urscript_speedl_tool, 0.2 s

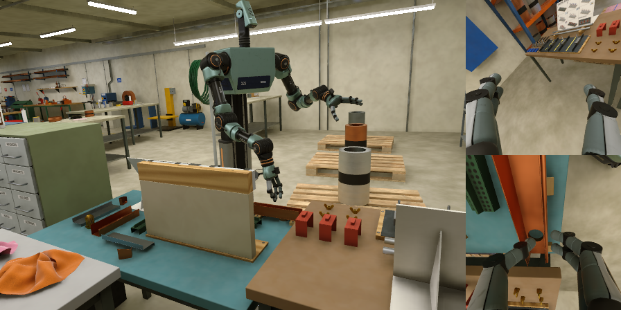R 162 521 1326, 20 96 -18, 48 6 87, 24, tips 0 -21 145, 12 20 147, -12 20 146. L 585 187 1626, 38 39 -84, -84 52 -15, 126, tips 0 75 145, 12 -74 147, -12 -74 147. Base. Camera 614, -1 23 97, 100 6 0

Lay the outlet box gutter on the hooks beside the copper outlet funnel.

speedl(in_tool([0.026, -0.006, 0.095, 0.00, 0.00, 0.00]), a=5) # right
rq_move(229) # right
set_thumb([0.000, 0.026, -0.005]) # right
set_index([0.000, -0.024, -0.001]) # right
set_middle([0.000, -0.021, -0.001]) # right
speedl(in_tool([0.000, 0.000, 0.000, 0.00, 0.00, 0.00]), a=5) # left
rq_move(0) # left
set_thumb([0.000, 0.000, 0.000]) # left
set_index([0.000, 0.000, 0.000]) # left
set_middle([0.000, 0.000, 0.000]) # left
set_base([0.000, 0.000, 0.00])
